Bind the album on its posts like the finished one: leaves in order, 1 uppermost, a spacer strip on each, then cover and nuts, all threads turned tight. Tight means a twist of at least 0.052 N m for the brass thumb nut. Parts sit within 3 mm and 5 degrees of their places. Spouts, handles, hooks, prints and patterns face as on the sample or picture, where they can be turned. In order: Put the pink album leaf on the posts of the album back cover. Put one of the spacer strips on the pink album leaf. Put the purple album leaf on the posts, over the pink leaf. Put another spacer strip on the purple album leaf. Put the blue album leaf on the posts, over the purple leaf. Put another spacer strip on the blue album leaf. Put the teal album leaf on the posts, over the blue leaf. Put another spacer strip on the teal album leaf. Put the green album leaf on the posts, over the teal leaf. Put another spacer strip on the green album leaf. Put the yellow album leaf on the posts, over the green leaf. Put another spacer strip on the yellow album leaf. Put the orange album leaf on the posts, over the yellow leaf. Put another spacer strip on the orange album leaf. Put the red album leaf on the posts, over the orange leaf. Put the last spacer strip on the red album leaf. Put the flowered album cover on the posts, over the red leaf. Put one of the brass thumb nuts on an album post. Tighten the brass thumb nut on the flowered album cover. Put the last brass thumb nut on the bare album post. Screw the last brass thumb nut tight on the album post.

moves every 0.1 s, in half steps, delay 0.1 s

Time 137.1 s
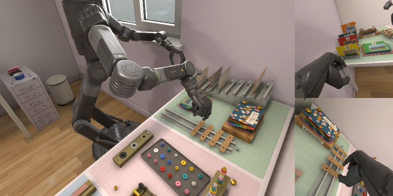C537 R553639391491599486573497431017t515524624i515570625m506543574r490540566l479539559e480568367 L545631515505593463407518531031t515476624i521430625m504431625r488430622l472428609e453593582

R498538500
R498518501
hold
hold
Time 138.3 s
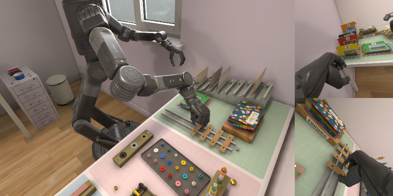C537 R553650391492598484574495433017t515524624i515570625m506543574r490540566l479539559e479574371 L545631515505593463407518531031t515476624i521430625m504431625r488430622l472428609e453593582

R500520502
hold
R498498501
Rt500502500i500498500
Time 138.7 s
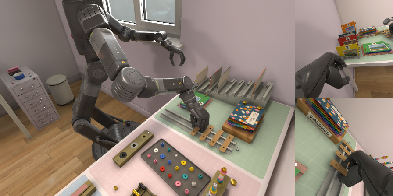C537 R553654391492598484574495433017t515524624i515570625m506543574r490540566l479539559e480576372 L545631515505593463407518531031t515476624i521430625m504431625r488430622l472428609e453593582

Rt500504500i500496500
Ri500496500
Rt500503500i500495500
Rt500503500
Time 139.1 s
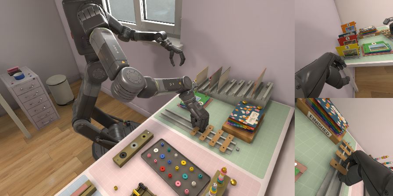C537 R553655390492598484574495433012t515527624i515567625m506543574r490540566l479539559e479576372 L545631515505593463407518531031t515476624i521430625m504431625r488430622l472428609e453593582

Rt501500500i500499499m500500499r500500499
Rt500500501i500499500m500501500r500500501
Ri500498500r500500499
Rt500501500m500500499l500501499
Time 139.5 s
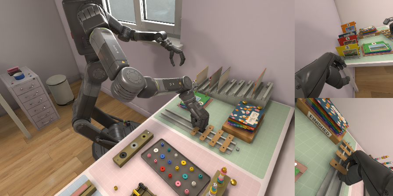C537 R553655390492598484574495433011t515528624i515565625m506544574r490540566l479539559e479576372 L545631515505593463407518531031t515476624i521430625m504431625r488430622l472428609e453593582

Rt500502499i500497499
Rr500500499
Rm500500499
Rt500502500i500498500r500500499l500500499
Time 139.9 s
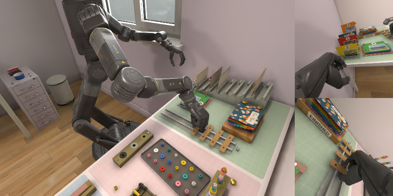C537 R553654390492598484574495433010t515528624i515563625m506544573r490540565l479540558e479576372 L545631515505593463407518531031t515476624i521430625m504431625r488430622l472428609e453593582

hold
R500484502
R500464502498498500500
R500444506499494498500
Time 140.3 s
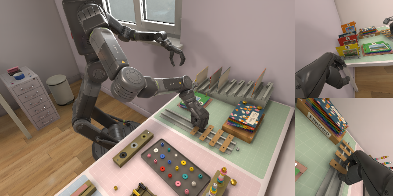C537 R553653391492598484574495433010t515528624i515563625m506544572r490540564l478540558e479576372 L545631515505593463407518531031t515476624i521430625m504431625r488430622l472428609e453593582

R500436515500490498500
R501446527500480498500
R506466543501470496500
R510484558499458496500
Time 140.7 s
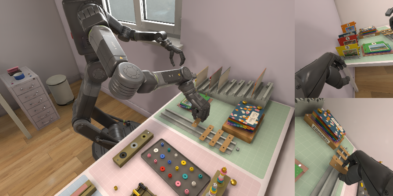C537 R554642394495598483581494441010t515528625i515563625m506544572r490540564l478540558e479570368 L545631515505593463407518531031t515476624i521430625m504431625r488430622l472428609e453593582

R513492571500448494500
R513494578500442492500
R513494580502440492500
R514492582502438492500
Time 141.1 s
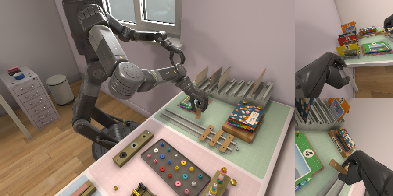C537 R557641408506598483596490473010t515528625i515563625m506544572r490540564l478540558e479570368 L545631515505593463407518531031t515476624i521430625m504431625r488430622l472428609e453593582

R514492584502438492500
R514492582500438492500
R514494582500438492500
R517492581502438492500e521494507
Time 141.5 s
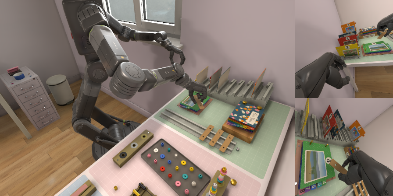C537 R561640425517598488598485516010t515528625i515563625m506544572r490540564l478540558e480570369 L545631515505593463407518531031t515476624i521430625m504431625r488430622l472428609e453593582

R515492580502438492500
R517492572502444492500
R516494568502450492500
R520500561501458494500
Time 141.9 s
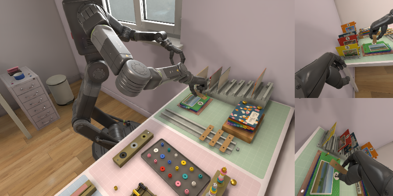C537 R564639441525597498582480554010t515528625i515563625m506544572r490540564l478540558e485570371 L545631515505593463407518531031t515476624i521430625m504431625r488430622l472428609e453593582

R527508556501466496500
R532510552501474496500
R532512543500482498500
R521510530500490498500
